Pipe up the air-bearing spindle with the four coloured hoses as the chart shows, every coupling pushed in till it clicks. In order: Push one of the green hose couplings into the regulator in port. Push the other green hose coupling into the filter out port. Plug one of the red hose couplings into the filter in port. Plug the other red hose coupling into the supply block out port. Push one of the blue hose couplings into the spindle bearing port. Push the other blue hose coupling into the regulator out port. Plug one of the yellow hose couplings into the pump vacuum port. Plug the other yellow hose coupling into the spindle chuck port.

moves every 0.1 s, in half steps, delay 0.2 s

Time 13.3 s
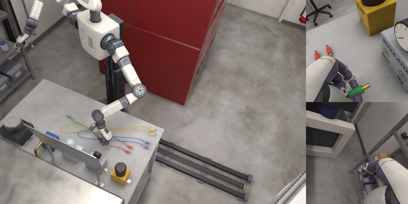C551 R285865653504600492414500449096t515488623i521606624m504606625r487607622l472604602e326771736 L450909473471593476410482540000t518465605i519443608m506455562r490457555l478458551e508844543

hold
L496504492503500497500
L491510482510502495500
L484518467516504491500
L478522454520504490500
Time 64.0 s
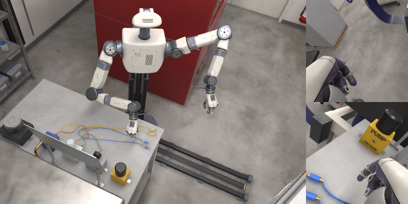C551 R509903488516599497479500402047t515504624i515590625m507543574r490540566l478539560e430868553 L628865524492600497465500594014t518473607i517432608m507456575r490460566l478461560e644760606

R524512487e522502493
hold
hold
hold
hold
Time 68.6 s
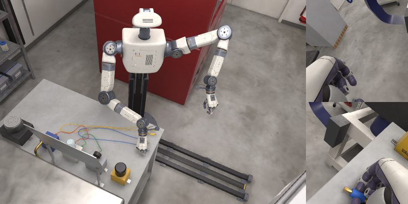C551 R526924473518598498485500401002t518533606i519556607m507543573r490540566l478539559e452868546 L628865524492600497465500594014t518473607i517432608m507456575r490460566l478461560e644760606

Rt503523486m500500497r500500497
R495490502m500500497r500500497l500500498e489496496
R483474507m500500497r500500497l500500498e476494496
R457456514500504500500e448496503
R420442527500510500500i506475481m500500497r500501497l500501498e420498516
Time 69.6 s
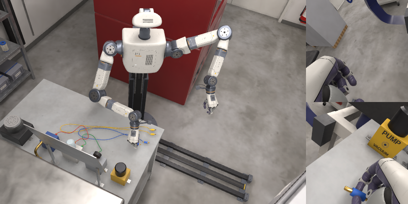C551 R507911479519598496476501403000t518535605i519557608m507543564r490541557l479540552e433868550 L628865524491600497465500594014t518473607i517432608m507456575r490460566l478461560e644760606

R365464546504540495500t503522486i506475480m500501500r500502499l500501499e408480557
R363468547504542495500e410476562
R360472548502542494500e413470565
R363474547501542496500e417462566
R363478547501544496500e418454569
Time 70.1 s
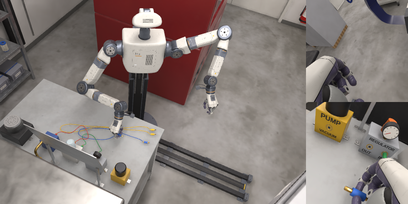C551 R475901489521598492447504415000t518535605i519557608m507545563r490543556l478542551e411864563 L628865524491600497465500594014t518473607i517432608m507456575r490460566l478461560e644760606

R363482547501546496500e422446570
R363486547499546496500e424438571
R363488547499544496500e427428570
R364492548500544494500e430416566
R363494547500546494500
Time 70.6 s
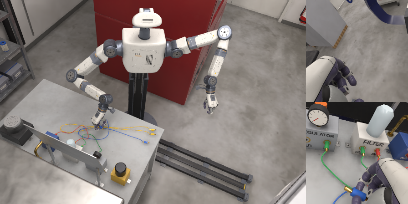C551 R443896500521597485421507439000t518535605i519557608m507545563r490543556l478542551e392853580 L628865524491600497465500594014t518473607i517432608m507456575r490460566l478461560e644760606

R363498547498546495500
R371500541497542497500
R385504538499536497500e460388524
R398504532499532497500e475420529
R395508533499534497500e496482558
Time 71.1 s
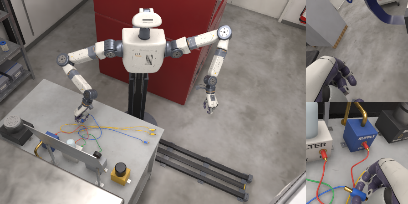C551 R410895510518595476405511471000t517535605i519557608m507545563r490543556l478542551e377830594 L628865524491600497465500594014t518473607i517432608m507456575r490460566l478461560e644760606

R380512540497540497500
R365514546497542497500
R361516544497542497500e519528566
R360520542496542499500e516522544
R363524539496540499500e513516530
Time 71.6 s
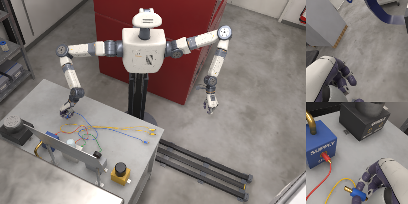C551 R383897518513594469401514500000t517535605i519557608m507545563r490543556l478542551e376825608 L628865524491600497465500594014t518473607i517432608m507456575r490460566l478461560e644760606

R364526537496538499500e510516519
R365530535496536499500e507516505
R366532531498530499500e500510487
R372532525497522501500t503522487i506475479e496506475
R396528512499514502500e495504471
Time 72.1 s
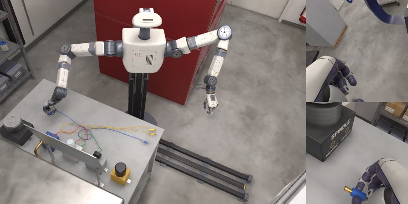C551 R349903527505593464406517531000t517535605i519557608m507545563r490543556l478542551e378829615 L628865524491600497465500594014t518473607i517432608m507456575r490460566l478461560e644760606

R429522498e494502468
R465512492e496500475
hold
R498500499
hold
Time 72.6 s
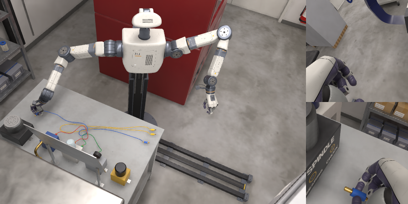C551 R327909529501593463410517541000t517535605i519557608m507545563r490543556l478542551e377830609 L628865524492600497465500594014t518473607i517432608m507456575r490460566l478461560e643760606

hold
hold
R499506491505500498500
R495510483511502493500
R489514471516502491500e488488432
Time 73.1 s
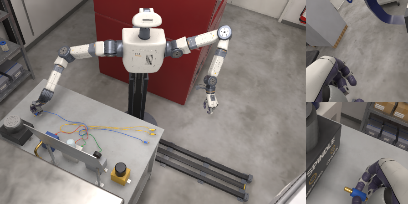C551 R327909529500593463410517541001t517535605i519557608m507545563r490543556l478542551e378830609 L628865524492600497465500594014t518473607i517432608m507456575r490460566l478461560e644760606

R484518467519504490500e493496419
R477516462518504491500t504522488e503512418
R476516455515502493500
R477514452510500495500
R485510459
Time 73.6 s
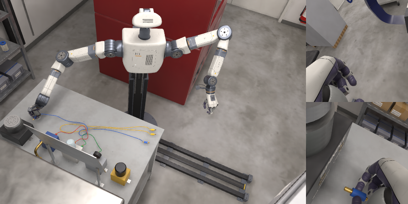C551 R325913523506596474412518545001t517535605i519556608m507545563r490543556l478542551e377830594 L628865524492600497465500594014t518473607i517432608m507456575r490460566l478461560e644760606

R490504473
R495500483
R495500490
R497500490
R498500489
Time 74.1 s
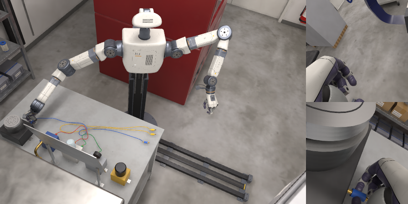C551 R321915515508597478413518546001t517534606i519556607m507545563r490543556l478542551e381837582 L628865524492600497465500594014t518473607i517432608m507456575r490460566l478461560e644760606

R498500482
R497500478
R495500471
R496500469
R497498467
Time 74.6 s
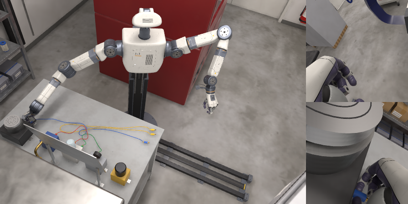C551 R320915513508597478413517546001t517535606i519556607m507545563r490543556l478542551e382838578 L628865525492600497465500594014t518473607i517432608m507456575r490460566l478461560e643760606

R499500468t506524484i506476482
hold
R502502477
hold
hold
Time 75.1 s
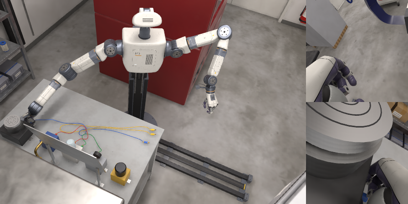C551 R319915511508597479413517547000t514536605i519557608m507545563r490543556l478542551e384839573 L628865525492600496465500594014t518473607i517432608m507456575r490460566l478461560e644760606

R502502488
R503502499
R501502503
R503502503
R503500503
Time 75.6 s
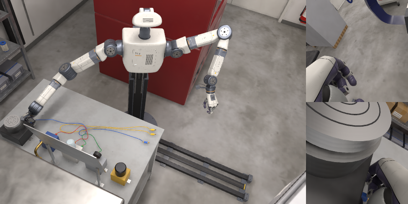C551 R319915511507597478413517546000t515536605i518557608m507545563r490543556l478542551e384839575 L628865525491600496465500594014t518473607i517432608m507456575r490460566l478461560e644760606

hold
hold
hold
R502502501t503518490i504480487
Rt501507497i501492497
R500500500t500499500i500501500
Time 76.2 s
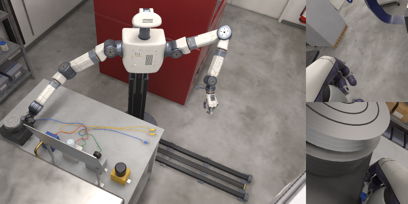C551 R320915511508597478413517546000t516536605i518557608m507545563r490543556l478542551e383838576 L628865524492600497465500594014t518473607i517432608m507456575r490460566l478461560e644760606

Rt500497500i499502499
R499500502t500495500i499504499
R501496503t501490500i499509499m500499505r500498504l500498503
R511486510i499509499m500500506r500499504l500499503
R524476521t501497501i499505500m500500506r500498507l501498505
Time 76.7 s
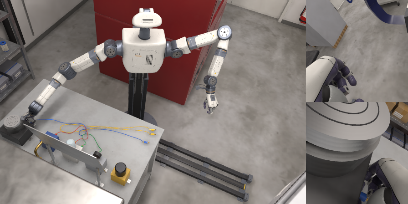C551 R320915511508597478413517546006t516532606i518560608m507545563r490543556l478542551e383839576 L628865524492600497465500594014t518473607i517432608m507456575r490460566l478461560e644760606

R544470531500496500500t501501500m499500506r500500504l501499503e463446570
R563468533500490500500i500499500r500500503l501498503
R576470531500486500500t500501500i500499500m500499503r500500502l501499503
R580476526500480500500r500500502e475432553
R581482522503474499500m500500501r500500502l500500502e490466558
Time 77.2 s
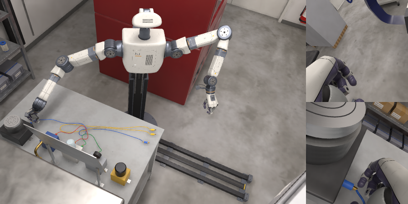C551 R327909516508597478412517544015t517526606i517568608m506544572r490541563l479539556e377830588 L628865524491600497465500594014t518473607i517432608m507456575r490460566l478461560e643760606

R579484522503470499500m500500501e504510567
R588484522502464501500r500499501e511526576
R601484525499454504500e514520581
R612484525499444504500e516514580
R613486521499440504500e526530577
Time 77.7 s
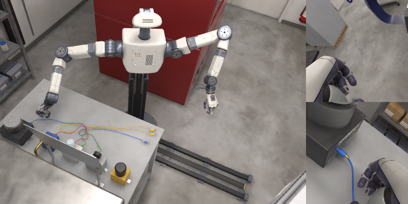C551 R346905522511598481404516524014t517527606i517567608m506543574r490541566l479539559e375824603 L628865524491600497465500594014t518473607i517432608m507456575r490460566l478461560e643760606

R614488515499438504500e536546572
R609492511499440504500e541552565
R606494506499438504500e533536552
R601496504499438504500e527528544
R597496500497438503500e520516533
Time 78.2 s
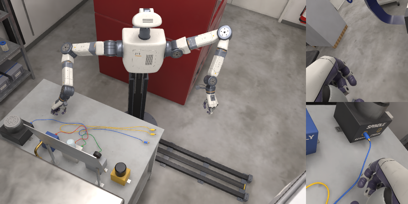C551 R373901527515598487403512477014t517527606i517567608m506543574r490540566l479539559e381831621 L628865524491600497465500594014t518473607i517432608m507456575r490460566l478461560e644760606

R596498498497438503500e515508524
R595498495497436503500e511506517
R592500492497436501500e501496504
R588500486496436501500
R583502481496438501500
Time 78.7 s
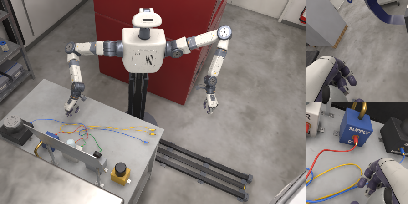C551 R396900528516598494427508432014t517527606i517567608m506543574r490540566l479539559e385835628 L628865524492600497465500594014t518473607i517432608m507456575r490460566l478461560e644760606

R584502479496436501500
R581504476496436501500
R580504471494436500500e460452422
R580506467494438498500e461452406
R579508462496440499500
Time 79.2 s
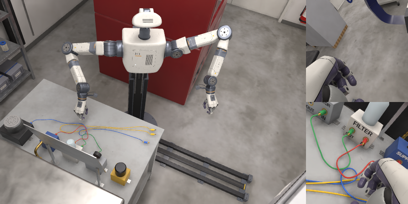C551 R416901524517599499471504404014t517527606i517567608m506543574r490540566l479539559e380830621 L628865524492600497465500594014t518473607i517432608m507456575r490460566l478461560e644760606

R573512460496448499500e483484403
R562514463496458499500e499516430
R549518469498474499500e511544462
R535516478498488499500
R519510490
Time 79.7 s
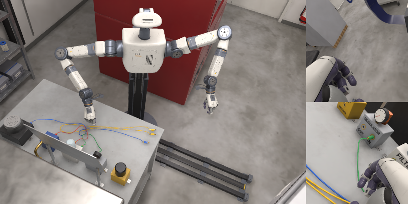C551 R434903516516599503516501401014t517527606i517567608m506543574r490540566l479539559e375824599 L628865524492600497465500594014t518473607i517432608m507456575r490460566l478461560e644760606

hold
hold
hold
B500501499
B503506497
R500500500 B507513494
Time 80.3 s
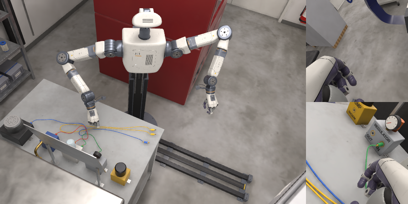C551 R439905514516599504521500402014t517527606i517567608m506543574r490540566l479539559e377830597 L628865524492600497465500594014t518473607i517432608m507456575r490460566l478461560e644760606

B512521491
B516528487
B519536484
B522544481
B525550478
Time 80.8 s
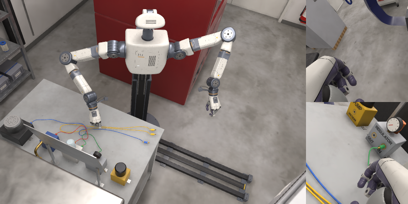C551 R444905512517599503519500402014t517527606i517567608m506543574r490540566l479539559e384830597 L633864518492600497468500595014t518473607i517432608m507456575r490460566l478461560e651760599

B527554476
B529559473
B529563472
B527566472
B527568471
